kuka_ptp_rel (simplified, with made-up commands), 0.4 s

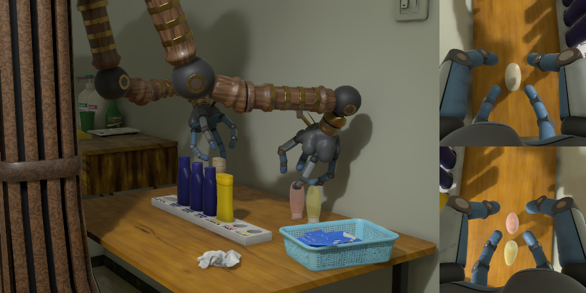R joints -24 19 40 71 21 -102 22, 619 -109 132, -14 58 -80, 81 -39 -43, 70, tips 0 -44 179, 45 0 179, 0 45 178, -45 0 179. L joints 1 7 30 86 33 -107 27, 550 298 153, 6 -63 -78, -64 -62 45, 78, tips 0 48 178, 48 0 179, 0 -49 178, -49 0 179. Torso joints 572. Camera -340 -1623 495, 42 90 -15, 91 -42 -1

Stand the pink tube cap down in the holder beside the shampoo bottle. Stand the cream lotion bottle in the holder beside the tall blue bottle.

R: PTP_REL {A1 2.78, A2 1.61, A3 -0.62, A4 -9.76, A5 -1.70, A6 6.81, A7 -4.42}
R: GRIP(58.4)
R: SET_thumb({thumb_x 0.0, thumb_y 4.9, thumb_z 0.0})
R: SET_index({index_x -5.7, index_y 0.0, index_z 0.0})
R: SET_middle({middle_x 0.0, middle_y -4.5, middle_z 0.0})
R: SET_ring({ring_x 5.6, ring_y 0.0, ring_z 0.0})
L: PTP_REL {A1 0.75, A2 0.70, A3 -0.12, A4 -6.72, A5 -1.32, A6 4.80, A7 -3.88}
L: GRIP(66.9)
L: SET_thumb({thumb_x 0.0, thumb_y -4.9, thumb_z 0.0})
L: SET_index({index_x -4.5, index_y 0.0, index_z 0.0})
L: SET_middle({middle_x 0.0, middle_y 3.5, middle_z 0.0})
L: SET_ring({ring_x 4.5, ring_y 0.0, ring_z 0.0})
